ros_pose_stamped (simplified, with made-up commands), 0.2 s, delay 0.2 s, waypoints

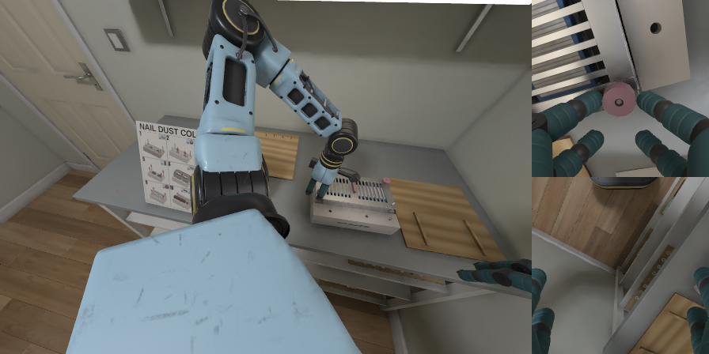R 411 -22 275, 0 0 -100, 0 100 0, 112, tips 19 -66 131, 19 66 131, -19 66 131, -19 -66 131. L 345 368 102, -6 6 -100, -71 -71 0, 26, tips 18 21 131, 19 -21 131, -19 -22 131, -19 21 131. Base. Head 72 49. Camera 77 76 578, 20 63 -75, 95 -30 0
right_pose: {position: {x: 0.4107, y: -0.0215, z: 0.2746}, orientation: {x: 0.000, y: -1.000, z: 0.001, w: 0.001}}
right_gripper: {position: 0.1117}
right_thumb: {thumb_x: 0.0186, thumb_y: -0.0659, thumb_z: 0.1312}
right_index: {index_x: 0.0186, index_y: 0.0657, index_z: 0.1312}
right_middle: {middle_x: -0.0186, middle_y: 0.0657, middle_z: 0.1312}
right_ring: {ring_x: -0.0186, ring_y: -0.0657, ring_z: 0.1312}
left_pose: {position: {x: 0.3450, y: 0.3684, z: 0.1017}, orientation: {x: -0.923, y: 0.383, z: 0.039, w: 0.017}}
left_gripper: {position: 0.0258}
left_thumb: {thumb_x: 0.0184, thumb_y: 0.0205, thumb_z: 0.1312}
left_index: {index_x: 0.0186, index_y: -0.0214, index_z: 0.1312}
left_middle: {middle_x: -0.0186, middle_y: -0.0217, middle_z: 0.1308}
left_ring: {ring_x: -0.0186, ring_y: 0.0208, ring_z: 0.1311}
base: {forward: 0.0000, left: 0.0000, turn_left: 0.000}
head: {pan: 1.262, tilt: 0.851}

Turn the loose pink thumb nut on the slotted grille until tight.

right_pose: {position: {x: 0.4106, y: -0.0221, z: 0.2746}, orientation: {x: 0.000, y: -1.000, z: 0.000, w: 0.000}}
left_pose: {position: {x: 0.3432, y: 0.3678, z: 0.1016}, orientation: {x: -0.939, y: 0.341, z: 0.040, w: 0.015}}
left_gripper: {position: 0.0076}
left_thumb: {thumb_x: 0.0184, thumb_y: 0.0138, thumb_z: 0.1293}
left_index: {index_x: 0.0186, index_y: -0.0110, index_z: 0.1285}
left_middle: {middle_x: -0.0186, middle_y: -0.0118, middle_z: 0.1287}
left_ring: {ring_x: -0.0186, ring_y: 0.0105, ring_z: 0.1281}
base: {forward: 0.0001, left: 0.0000, turn_left: 0.000}
